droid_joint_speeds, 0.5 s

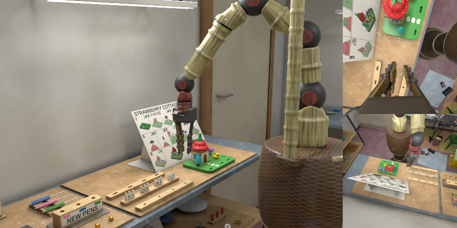R joints -36 6 38 101 -1 35 101, 422 284 148, 0 -1 -100, -89 -45 0, 22. Torso joints 260. Base. Camera -771 1320 645, 76 -61 -21, -63 -78 -1

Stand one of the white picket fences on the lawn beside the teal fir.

[-0.17, 0.32, 0.01, -0.27, 0.00, -0.05, 0.61, 0.83, 0.000, 0.000, 0.000, 0.000]
